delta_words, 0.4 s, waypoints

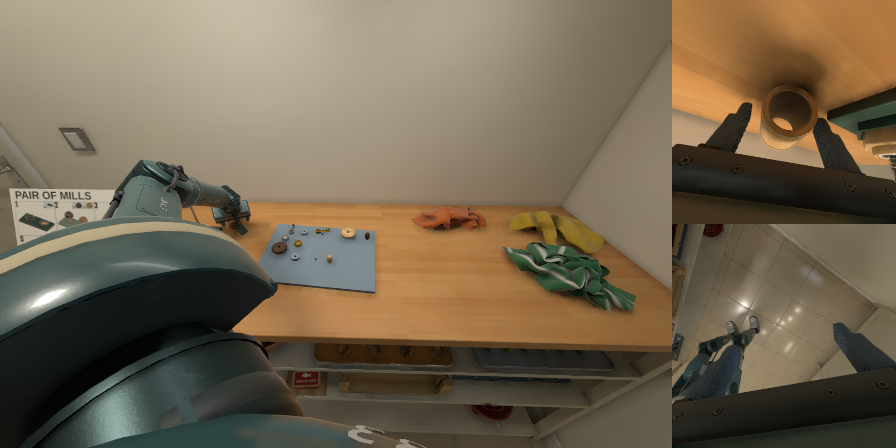R 636 186 -239, 0 100 0, 68 0 -73, 110. L -371 531 727, -25 79 56, -91 -1 -40, 73. Base. Head 47 37. Camera 1439, 0 60 80, 100 0 0

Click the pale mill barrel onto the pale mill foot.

L down 1 tipaway 0 close 29 B500500500 E500500
